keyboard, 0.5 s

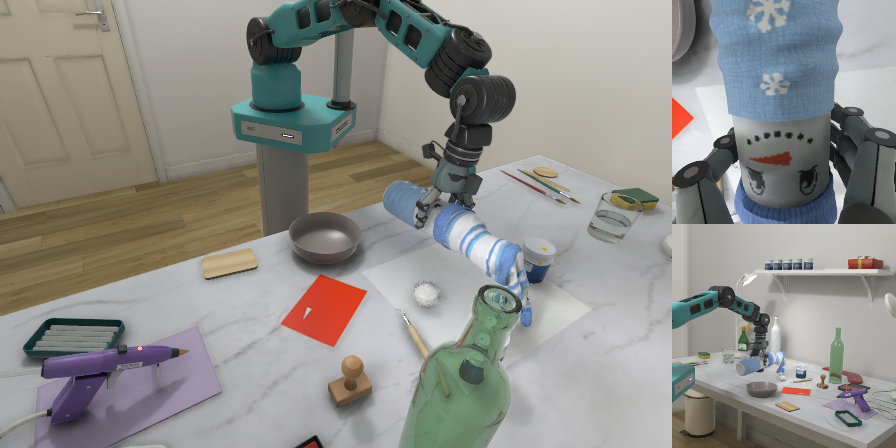R 210 370 573, -10 99 2, 88 8 46, 64, tips 0 -40 121, 19 39 123, 0 38 123, -19 37 123. Camera 471, 2 56 83, 100 -4 0

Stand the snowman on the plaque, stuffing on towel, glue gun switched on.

> a74 r56 s7 k17 e11 j2 x15
